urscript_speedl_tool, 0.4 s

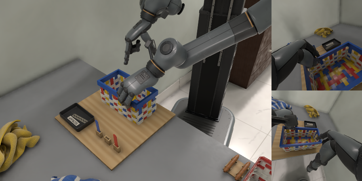R -3 486 792, 15 97 -17, -98 12 -18, 71, tips 16 -13 122, 29 105 124, 6 44 75, -13 40 67. L -54 546 626, -31 93 20, 75 11 65, 1, tips 17 -42 123, 25 -60 124, 6 -58 124, -13 -57 121. Camera 657, -3 64 77, 100 4 0

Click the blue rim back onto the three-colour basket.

speedl(in_tool([0.000, 0.000, 0.000, 0.00, 0.00, 0.00]), a=5) # right
rq_move(67) # right
set_thumb([0.000, 0.000, 0.000]) # right
set_index([0.000, 0.000, 0.000]) # right
set_middle([0.000, 0.000, 0.000]) # right
set_ring([0.000, 0.000, 0.000]) # right
speedl(in_tool([-0.005, -0.004, 0.003, 0.00, 0.00, 0.00]), a=5) # left
rq_move(255) # left
set_thumb([0.002, 0.001, 0.001]) # left
set_index([0.000, 0.000, 0.000]) # left
set_middle([0.000, 0.000, 0.000]) # left
set_ring([0.000, 0.000, 0.000]) # left
